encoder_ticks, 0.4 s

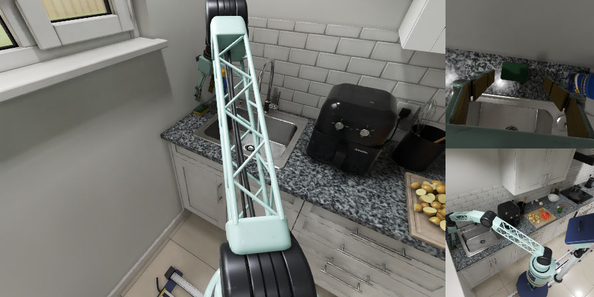R joints 52 58 54 14 60 -59, 745 -813 1033, 25 1 -97, 1 -100 0, 130. Torso joints 167. Base. Camera 24 138 1605, 40 -65 -65, -85 -53 0
2643,2713,2658,2203,2729,1379,130,167,0,0,2048

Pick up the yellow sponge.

2631,2732,2693,2209,2671,1376,122,166,0,0,2048
